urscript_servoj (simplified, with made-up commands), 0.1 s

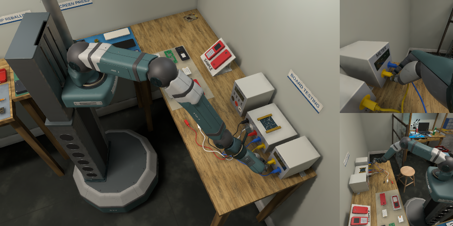R joints 26 73 71 -20 59, 768 -300 847, 68 25 -69, 36 -93 1, 0, tips 13 38 125, 16 53 126, 7 45 63. Torso joints 692. Base. Camera 394 -763 1908, -1 56 -83, 100 -1 -2
servoj([0.4473, 1.2674, 1.2346, -0.3498, 1.0381])
rq_move(255)
set_thumb([0.013, 0.038, 0.125])
set_index([0.016, 0.053, 0.126])
set_middle([0.007, 0.045, 0.063])
set_torso([0.692])
set_base([0.000, 0.000, 0.0000])

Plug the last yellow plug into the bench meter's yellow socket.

servoj([0.4358, 1.2858, 1.2004, -0.3355, 1.0400])
set_thumb([0.017, 0.053, 0.120])
set_index([0.019, 0.037, 0.120])
set_base([0.000, 0.000, -0.0002])
